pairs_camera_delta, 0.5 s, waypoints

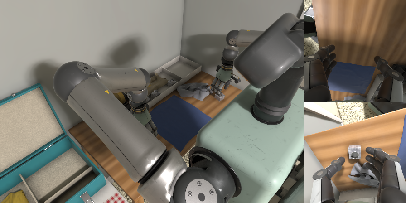R 391 -68 1239, 3 72 69, -81 42 -41, 52, tips 0 -36 145, 23 34 146, 0 34 147, -23 34 146. L -49 136 977, 3 73 69, -76 -43 48, 99, tips 0 59 145, 23 -57 147, 0 -57 147, -23 -58 147. Base. Camera 886, -3 -72 -69

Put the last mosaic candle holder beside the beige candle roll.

R: position x=+1 y=+24 z=+28 grip=+1 thumb thumb_x=+0 thumb_y=+0 thumb_z=+0 index index_x=+0 index_y=+0 index_z=+0 middle middle_x=+0 middle_y=+0 middle_z=+0 ring ring_x=+0 ring_y=+0 ring_z=+0 | L: position x=+0 y=+0 z=+0 grip=+1 thumb thumb_x=+0 thumb_y=+0 thumb_z=+0 index index_x=+0 index_y=+0 index_z=+0 middle middle_x=+0 middle_y=+0 middle_z=+0 ring ring_x=+0 ring_y=+0 ring_z=+0 | base forward=+0 left=+0 turn_left=+0.0
